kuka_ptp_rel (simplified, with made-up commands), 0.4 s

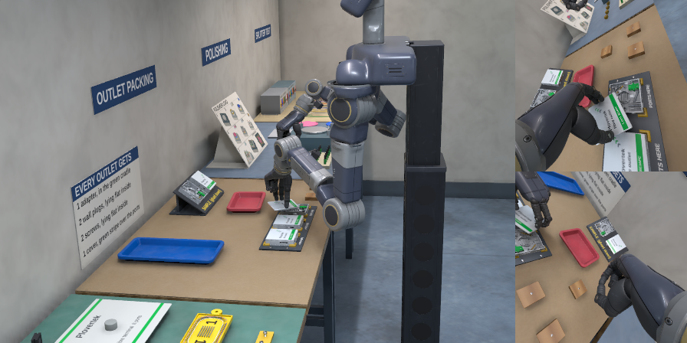R joints -69 -54 102 110 81 -81 -37, 346 -397 171, 1 0 -100, 87 49 0, 0, tips 17 39 106, 19 51 107, 6 43 69, -10 41 61, -21 40 55. L joints -31 8 -16 105 12 -77 -14, 325 -105 67, 0 0 -100, -46 89 0, 66, tips 14 -8 125, 23 -86 126, 6 -90 125, -10 -43 56, -22 -42 51. Torso joints 620. Base. Camera -10 1887 756, 20 -94 -28, -98 -19 -4

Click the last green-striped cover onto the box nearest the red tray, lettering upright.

R: PTP_REL {A1 0.13, A2 0.01, A3 -0.02, A4 0.28, A5 -0.04, A6 -0.04, A7 0.14}
L: PTP_REL {A1 -1.73, A2 6.93, A3 -3.12, A4 -11.55, A5 13.46, A6 0.15, A7 -18.97}
L: GRIP(50.8)
